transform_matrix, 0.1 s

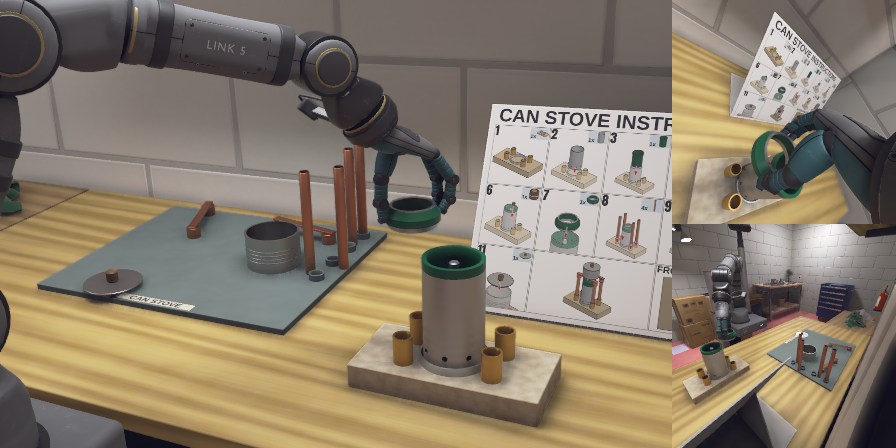R 482 -309 212, 0 -2 -100, 75 -66 1, 60, tips 13 2 104, 18 75 105, 3 75 105. Base. Camera -420 -670 573, 83 43 -36, 44 -90 -5
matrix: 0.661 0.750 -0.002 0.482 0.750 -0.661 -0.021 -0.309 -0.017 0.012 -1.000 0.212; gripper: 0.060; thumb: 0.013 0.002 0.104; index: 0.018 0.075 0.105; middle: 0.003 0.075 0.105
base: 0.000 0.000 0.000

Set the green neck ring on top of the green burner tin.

matrix: 0.679 0.734 -0.003 0.462 0.734 -0.679 -0.021 -0.361 -0.017 0.012 -1.000 0.206; gripper: 0.045; thumb: 0.014 0.019 0.105; index: 0.017 0.065 0.105; middle: 0.003 0.069 0.105
